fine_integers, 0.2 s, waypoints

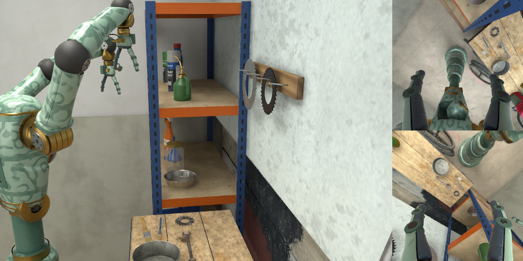R 239 -270 628, 0 0 -100, 0 100 0, 83, tips 0 -50 96, 0 49 97. L 388 -10 510, 0 0 -100, 0 -100 0, 83, tips 0 50 96, 0 -49 97. Camera -548 -1143 749, 76 59 -27, 61 -79 0
23876,-26955,62819,39,31384,54,8320,0,-4950,9645,0,4898,9687,38831,-966,50952,-31404,-26,30,8320,0,4966,9636,0,-4932,9671

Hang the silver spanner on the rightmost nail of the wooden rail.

23831,-26947,62604,26,31387,32,8320,0,-4950,9645,0,4898,9687,38835,-1001,50695,-31409,-21,11,8320,0,4966,9636,0,-4932,9671
